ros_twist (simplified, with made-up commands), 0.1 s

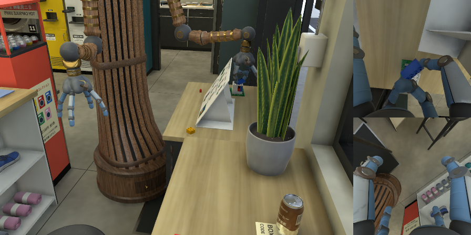R 444 -500 899, 12 0 -99, -70 -71 -8, 195, tips 0 -110 179, 109 0 179, 0 109 179, -109 0 179. L 549 481 879, -5 -2 -100, 12 -99 1, 60, tips 0 41 179, 153 0 151, 0 -39 179, 26 0 114. Base. Camera 1656 -921 1487, -70 56 -45, 63 78 0

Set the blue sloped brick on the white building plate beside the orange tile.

right_twist: {linear: {x: 0.000, y: 0.000, z: 0.000}, angular: {x: 0.00, y: 0.00, z: 0.00}}
right_gripper: {position: 0.195}
right_thumb: {thumb_x: 0.000, thumb_y: 0.000, thumb_z: 0.000}
right_index: {index_x: 0.000, index_y: 0.000, index_z: 0.000}
right_middle: {middle_x: 0.000, middle_y: 0.000, middle_z: 0.000}
right_ring: {ring_x: 0.000, ring_y: 0.000, ring_z: 0.000}
left_twist: {linear: {x: -0.075, y: 0.031, z: -0.003}, angular: {x: 0.00, y: -0.01, z: 0.71}}
left_gripper: {position: 0.045}
left_thumb: {thumb_x: 0.000, thumb_y: 0.000, thumb_z: 0.000}
left_index: {index_x: 0.000, index_y: 0.000, index_z: 0.000}
left_middle: {middle_x: 0.000, middle_y: 0.000, middle_z: 0.000}
left_ring: {ring_x: 0.000, ring_y: 0.000, ring_z: 0.000}
cmd_vel: {linear: {x: 0.000, y: 0.000}, angular: {z: 0.00}}
